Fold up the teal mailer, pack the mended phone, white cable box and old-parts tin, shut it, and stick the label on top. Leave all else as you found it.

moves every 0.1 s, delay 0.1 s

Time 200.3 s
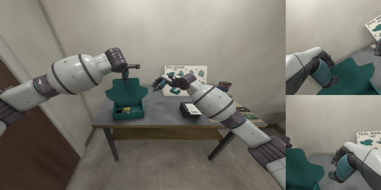C534 R523593412434573517503480598027t522534653i530582655m506582655e622597288 L470573405497596527510528404030t522467653i530417655m506417654e375554310 E500534

hold
Lt500496500i500504500m500503500
Lt500495500i500506500m500504500
Lt500495500i500506500m500504500
Lt500496500i500506499m500504500
Lt500497500i500506499m500504500
Lt500497500i500505500m500504500
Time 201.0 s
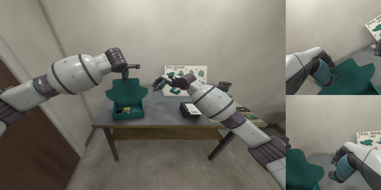C534 R523593412434573517503480598027t522534653i530582655m506582655e622597288 L470573405497596527510528404019t522461653i530423655m506421654e375554310 E500534

Lt500497500i500504500m500504500
Lt500496500i500504500m500504500
Li500505500m500504500
Lt499496500i500505500m500504500
Lt499496500i500505500m500505500
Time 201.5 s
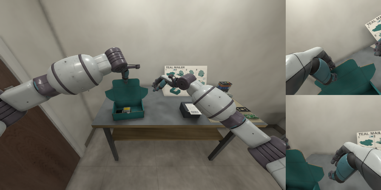C534 R523593412434573517503480598027t522534653i530582655m506582655e622597288 L470573405497596527510528404007t522456653i530430655m506428654e375554310 E500534

Lt500496500i500500499m500505500
Lt500501500m500505500
Lt500496499i500505499m500500499
Lt501488496i500511497m500502498
Lt502479492i499515495m500505497
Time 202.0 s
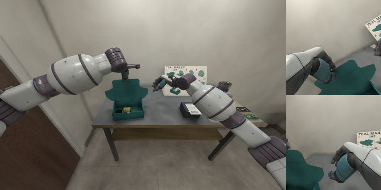C534 R523593412434573517503480598027t522534653i530582655m506582655e622597288 L470573405497596527510528404001t521454653i530432654m506433655e375554310 E500534

L500501498504500501500t503477491i499515493m500506497
L500502495511500502500i499516493
L501503491517500502500
L501504490519500502500e489513489
L501505490519500503500e491513490
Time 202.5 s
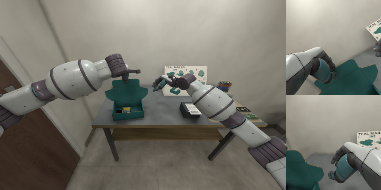C534 R523593412434573517503480598027t522534653i530582655m506582655e622597288 L470573404496591541510541409000t521452652i530434654m505433653e372558307 E500534

L501506491519500503500e492515490
L501507490519500503500e493517490
L501509490519500503500e493519490
L501511489519500502500e495521490
L502514488518500502500t502480493i499518493m501507497e496522490
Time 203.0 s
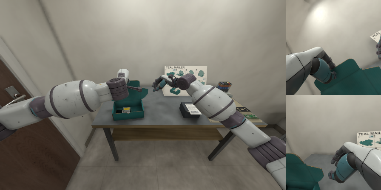C534 R523593412434573517503480598027t522534653i530582655m506582655e622597288 L471574399492572569508570429000t521451652i530433655m505432654e368565302 E500534

L502517487517500503500e498522491
L502519487515500503500e499521492
L501521489513500502500e501520493
L501522491512500502500
L501523493511500502500t502483493i498520491m501509496
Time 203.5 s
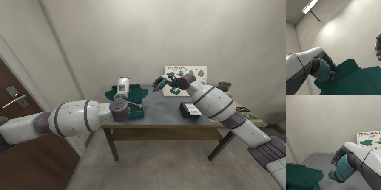C534 R523593413434573517503480598027t522534653i530582655m506582655e622597289 L472578393491548587506588452000t521449652i531432655m506431654e367575298 E500534

L501524495511500502500
L500524497511500502500
L500525499511500502500t503481492i500518492m500506497e505515497
L499524502510500502500e507513499
L499523505510499502500e508513500
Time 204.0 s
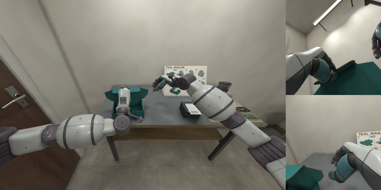C534 R523593413434573517503480598027t522534653i530582655m506582655e622597289 L472587389490528596503596473000t521453653i529434655m506433653e368584295 E500534

L499521505506499501500
L500516504502500501500t502477491i498516493
L499512504
hold
hold
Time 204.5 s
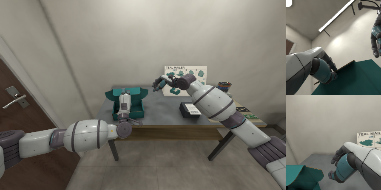C534 R523593413434573517503479598027t522534653i530582655m506582655e622597289 L472591390490514599502599487001t522453653i531433655m506431654e371588296 E500534

L500503502492500499500t501488496i499509497m500504499
L500497500488500499500t500501500i500501500m500501500
L500493500487500498500i500499500m500499500
L500490497487500498500t500501500e493487501
L501485482485500498500i500500499m500499499e490485499
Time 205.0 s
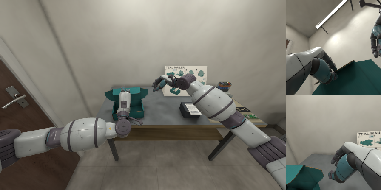C534 R523593412434573517503480598027t522534653i530582655m506582655e622597288 L472589389490524596503597476004t522455653i531431656m506430654e369586295 E500534

L500482467483500497500t500501500m500499500e487484496
L492482467483501494500t500505500i500496499m500495500
L481485476484501492500t500509500i500489499m500491500
L471490487485501490500t500510500i500488500m500490500
L466492493485501488500e470478473
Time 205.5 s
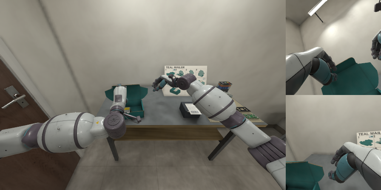C534 R523593412434573517503480598027t522534653i530582655m506582655e622597289 L468582376494551586509586450013t521459653i531426654m506425654e360578291 E500534

L464492496486501488500m500497501e467475469
L464492496487501488500i499500500e468474466
L463493496487501487500e469474463
L463493496487501487500
L463493497486502487500
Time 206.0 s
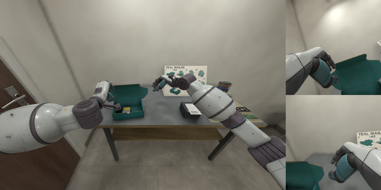C534 R523593412434573517503480598027t522534653i530582655m506582655e622597288 L450579373509571570525566429027t521466653i530418654m506418655e344566274 E500534

L463494499487502487500
L463498504487503487500
L464503511488504487500
L467510524491506487500e490488476
L470519535494507487500e496494489
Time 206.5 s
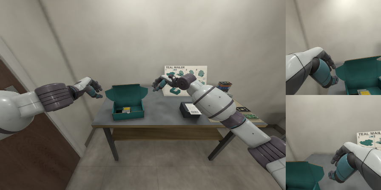C534 R523593412434573517503480598027t522534653i530582655m506582655e622597289 L432578374530581550533540415027t521466653i530419654m506418655e332555254 E500534

L473524542495508487500
L475526544496509488500
L476526545497509488500
L478525542497508489500
L486515527499504493500
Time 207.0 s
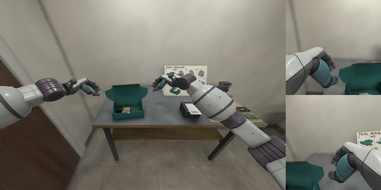C534 R523593412434573517503480598027t522534653i530582655m506582655e622597288 L420589394555576535527523406027t521466653i530419654m506418655e332555255 E500534

L494506510
hold
hold
R488504498 L512505501
R475509497 L524510502e506507512
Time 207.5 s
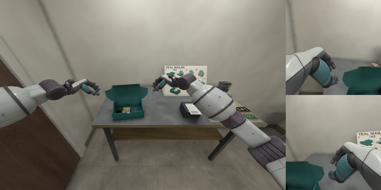C534 R523593412434573517503480598027t522534653i530582655m506582655e622597289 L416592401561573532524521405027t521466653i530419654m506418655e333556258 E500534

R468512496 L530512502e507508514
R469510496 L530510501500499500500
R469506495 L530507501
R471502495e485505507 L528503503
R482501497 L517501502
